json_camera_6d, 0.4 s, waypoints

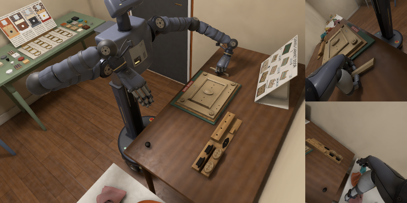R -52 -25 860, 11 68 72, 78 39 -49, 96, tips 15 -12 123, 21 106 124, 4 106 125, -13 107 122, -28 104 102. L 503 -219 1578, 12 68 73, 67 -59 45, 4, tips 18 -33 106, 19 -59 108, 7 -44 67, -9 -40 59, -21 -40 54. Base. Camera 1052, -11 -68 -72
{"right": {"position": [-0.052, -0.025, 0.860], "rotation": [0.614, -0.621, 0.488, 0.781, 0.391, -0.487], "gripper": 0.096, "thumb": [0.015, -0.012, 0.123], "index": [0.021, 0.106, 0.124], "middle": [0.004, 0.106, 0.125], "ring": [-0.013, 0.107, 0.122], "little": [-0.028, 0.104, 0.102]}, "left": {"position": [0.503, -0.219, 1.578], "rotation": [-0.731, -0.436, 0.524, 0.672, -0.592, 0.445], "gripper": 0.004, "thumb": [0.018, -0.033, 0.106], "index": [0.019, -0.059, 0.108], "middle": [0.007, -0.044, 0.067], "ring": [-0.009, -0.040, 0.059], "little": [-0.021, -0.040, 0.054]}, "base": [0.000, 0.000, 0.000]}

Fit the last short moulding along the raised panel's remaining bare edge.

{"right": {"position": [-0.052, -0.025, 0.860], "rotation": [0.614, -0.621, 0.487, 0.781, 0.390, -0.487], "gripper": 0.096, "thumb": [0.015, -0.012, 0.123], "index": [0.021, 0.106, 0.124], "middle": [0.004, 0.106, 0.125], "ring": [-0.013, 0.107, 0.122], "little": [-0.028, 0.104, 0.102]}, "left": {"position": [0.496, -0.233, 1.551], "rotation": [-0.731, -0.436, 0.525, 0.672, -0.592, 0.445], "gripper": 0.000, "thumb": [0.018, -0.039, 0.103], "index": [0.020, -0.051, 0.103], "middle": [0.007, -0.044, 0.063], "ring": [-0.009, -0.041, 0.058], "little": [-0.021, -0.041, 0.052]}, "base": [0.000, 0.000, 0.000]}
